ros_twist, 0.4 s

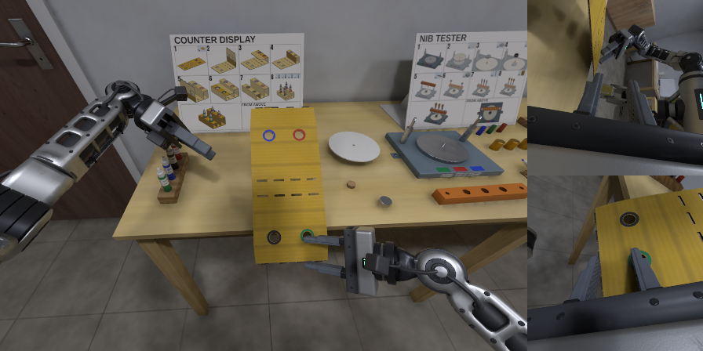R 330 -98 774, 34 84 -43, 76 3 65, 42. L 475 119 926, -42 -84 -34, -59 -3 81, 32. Base. Head 0 45. Camera 121 0 1206, 71 0 -70, 0 -100 0

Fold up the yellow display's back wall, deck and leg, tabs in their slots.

right_twist: {linear: {x: -0.003, y: -0.002, z: -0.003}, angular: {x: -0.01, y: -0.02, z: 0.02}}
right_gripper: {position: 0.037}
left_twist: {linear: {x: 0.043, y: -0.064, z: -0.055}, angular: {x: 0.00, y: 0.00, z: 0.00}}
left_gripper: {position: 0.032}
cmd_vel: {linear: {x: 0.000, y: 0.000}, angular: {z: 0.000}}
head: {pan: 0.00, tilt: 0.00}
